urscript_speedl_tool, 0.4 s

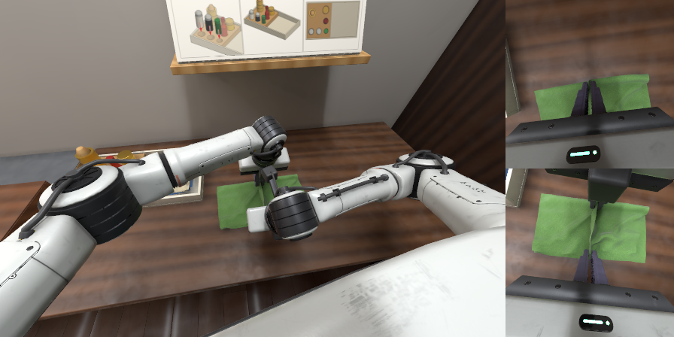R 43 488 240, -7 90 42, 99 0 15, 7. L 22 489 372, -4 96 26, 99 0 16, 7. Base. Head -19 49. Camera 1305, 0 75 66, 100 0 0

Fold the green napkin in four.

speedl(in_tool([0.003, 0.000, -0.006, 0.00, 0.00, 0.00]), a=5) # right
rq_move(246) # right
speedl(in_tool([0.002, 0.000, -0.006, 0.00, 0.00, 0.00]), a=5) # left
rq_move(239) # left
set_base([0.000, 0.000, 0.000])
set_head([0.00, 0.00])
